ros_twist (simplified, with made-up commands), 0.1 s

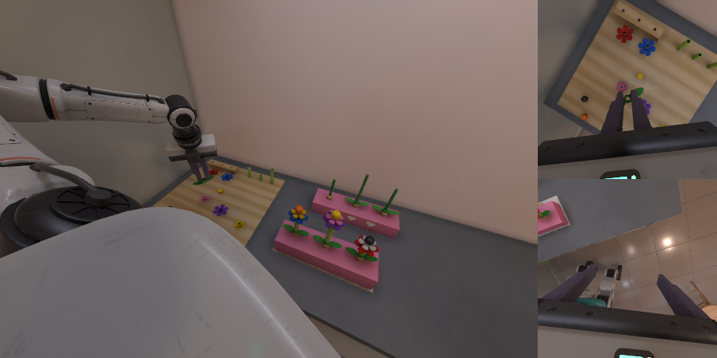R 366 -246 339, 0 0 -100, 0 -100 0, 128. L 266 605 141, 11 25 -96, 91 -41 0, 15. Base. Head 51 40. Camera 124 66 552, 48 60 -64, 78 -63 0

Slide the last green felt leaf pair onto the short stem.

right_twist: {linear: {x: 0.000, y: 0.000, z: 0.000}, angular: {x: 0.00, y: 0.00, z: 0.00}}
right_gripper: {position: 0.128}
left_twist: {linear: {x: 0.174, y: -0.153, z: 0.055}, angular: {x: 0.00, y: 0.06, z: -0.64}}
left_gripper: {position: 0.013}
cmd_vel: {linear: {x: 0.000, y: 0.000}, angular: {z: 0.00}}
head: {pan: 0.00, tilt: 0.00}
